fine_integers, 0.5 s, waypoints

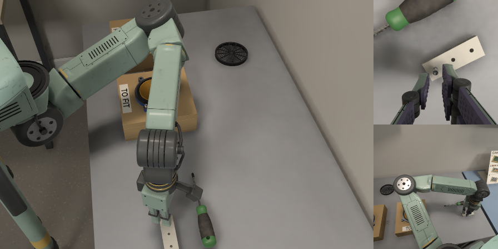R 349 -326 53, 0 1 -100, -83 -56 0, 17. Base. Camera 124 -688 873, 40 50 -77, 78 -63 0
34946,-32606,5265,-27704,14738,70,1719,0,0,0

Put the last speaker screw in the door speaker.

35067,-32580,4020,-27760,14745,-82,1718,-2,5,-1
